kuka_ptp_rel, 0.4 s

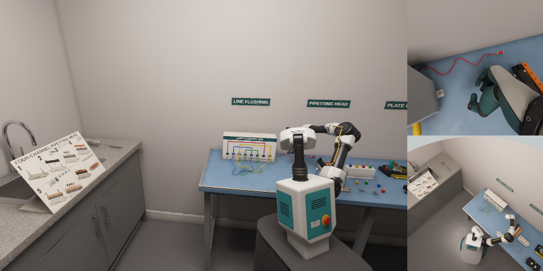R joints -4 136 87 -66 51 -86, 575 -424 73, 27 31 -91, 24 -94 -25, 10, tips 17 29 106, 18 65 108, 7 43 74, -10 40 66, -22 39 59. Torso joints 135. Base. Camera -509 696 746, 87 -34 -34, -36 -93 0

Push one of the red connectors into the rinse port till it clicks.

PTP_REL {A1 -11.53, A2 0.98, A3 -14.00, A4 -1.54, A5 -5.10, A6 -15.78}
GRIP(10.1)
